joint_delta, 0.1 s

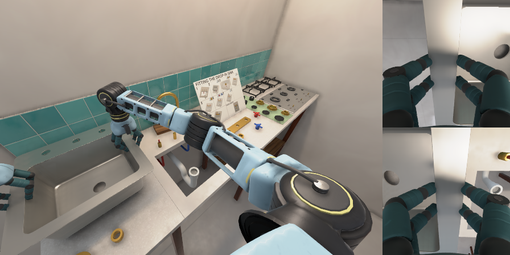R joints 77 14 -59 58 -115 104 -54, 602 -118 1031, 0 3 -100, 1 -100 -3, 25, tips 19 -19 129, 19 23 131, -19 23 131, -19 -19 130. L joints 79 29 -66 63 -106 101 -60, 602 215 1031, 0 -3 -100, 0 -100 3, 26, tips 19 19 129, 19 -23 131, -19 -23 131, -19 20 130. Torso joints 747. Base. Head -40 39. Camera 128 -54 1458, 59 -49 -64, -64 -77 1

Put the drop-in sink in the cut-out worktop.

R528511507551516556538485t500537476i500445450m500445450r500551454 L529524511555514554532485t500463476i500555450m500555450r500449455 T501 B500500500 E501500
